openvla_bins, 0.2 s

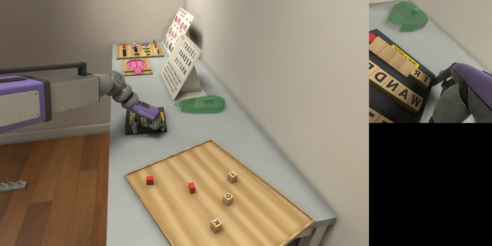R -129 26 981, -1 85 53, 99 -6 10, 60, tips 13 -9 122, 17 94 121, 6 37 87, -8 32 78, -19 32 70. Base. Camera 1385, 1 -85 -53

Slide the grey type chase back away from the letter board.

129 126 132 128 126 126 123 128 128 128 128 128 128 128 128 128 128 128 128 128 128 128 128 128 128
